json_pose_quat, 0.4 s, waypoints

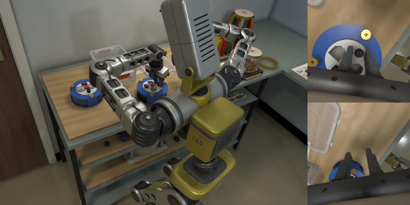R 370 -310 985, 0 0 -100, -89 -45 0, 30. L 362 -147 905, 3 -26 -97, -99 -13 0, 26. Base. Camera -357 618 1705, 52 -54 -66, -67 -74 7
{"right": {"position": [0.370, -0.310, 0.985], "rotation": [0.002, 0.852, -0.523, -0.001], "gripper": 0.030}, "left": {"position": [0.362, -0.147, 0.905], "rotation": [0.086, 0.746, -0.653, 0.098], "gripper": 0.026}, "base": [0.000, 0.000, 0.000]}

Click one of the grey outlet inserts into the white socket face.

{"right": {"position": [0.371, -0.320, 0.980], "rotation": [0.002, 0.868, -0.497, -0.001], "gripper": 0.045}, "left": {"position": [0.362, -0.145, 0.916], "rotation": [0.084, 0.748, -0.652, 0.097], "gripper": 0.031}}
